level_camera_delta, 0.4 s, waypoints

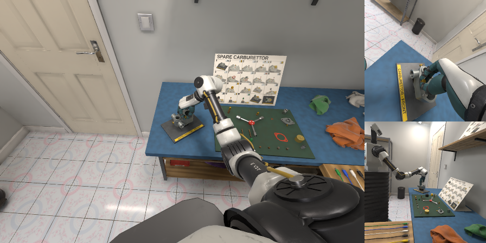R 21 587 533, -2 100 0, -100 -2 8, 4, tips 15 36 124, 24 55 126, 6 55 125, -10 41 60, -21 40 55. Base. Head -26 49. Camera 694, 0 76 65, 100 0 0

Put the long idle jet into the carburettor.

R500500499502568503496t502512496i498491496m500494497r500501497l500502497 B500500500 E501500
